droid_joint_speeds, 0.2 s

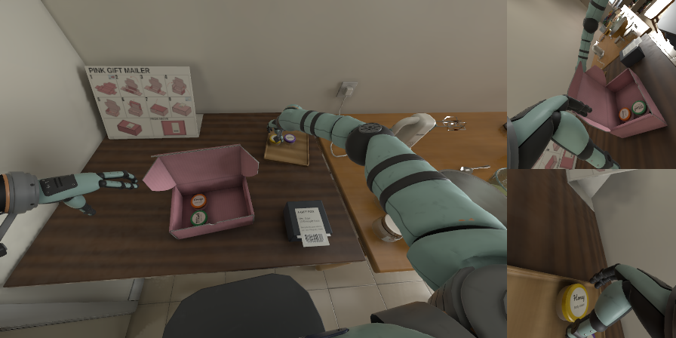R joints 83 37 -92 42 88 -34 14, 731 -247 49, 13 -27 -95, 90 43 0, 72, tips 13 -3 104, 18 81 105, 3 82 105. L joints 7 85 8 135 111 -59 -1, 389 249 231, 20 -8 -98, -48 86 -17, 81, tips 13 10 103, 17 -87 105, 3 -90 105. Torso joints 215. Base. Head -11 43. Camera 156 -15 579, 59 -14 -79, -19 -98 3

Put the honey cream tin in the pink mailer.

[-0.11, -0.14, 0.01, -0.21, -0.08, 0.13, -0.03, 0.18, 0.000, 0.001, 0.000, 0.000, 0.003, 0.000, 0.000, -0.001, 0.000, 0.00, 0.00, 0.00, 0.00, 0.00, 0.00, 0.00, 0.00, 0.000, 0.000, 0.000, 0.000, 0.000, 0.000, 0.000, 0.000, 0.000, 0.000, 0.000, 0.000, 0.00, 0.00, 0.00]
